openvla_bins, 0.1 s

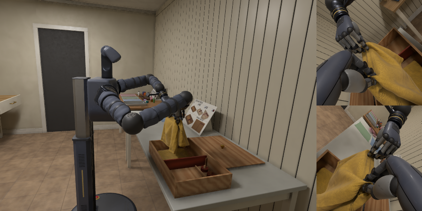R 116 89 1130, 11 87 48, -28 -44 85, 0, tips 15 39 125, 21 53 126, 3 49 126, -13 47 122, -27 49 109. L 75 65 1255, 25 97 4, -29 3 96, 0, tips 16 -40 125, 22 -54 127, 3 -49 127, -13 -47 122, -28 -49 109. Base. Camera 605, 4 -98 -21

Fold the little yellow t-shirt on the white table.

128 119 125 128 128 130 0 128 128 128 128 128 128 128 128 128 128 128 128 128 128 128 128 118 126 126 127 130 0 128 128 128 128 128 128 128 128 128 128 128 128 128 128 128 128 128 128
